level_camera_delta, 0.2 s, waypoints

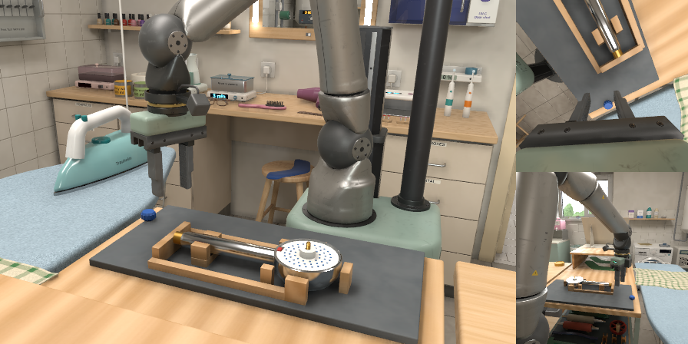R -133 268 701, 1 100 0, -71 0 -70, 43. Camera 1240, 1 33 94, 100 -2 0

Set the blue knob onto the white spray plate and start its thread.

R464513525500471501500
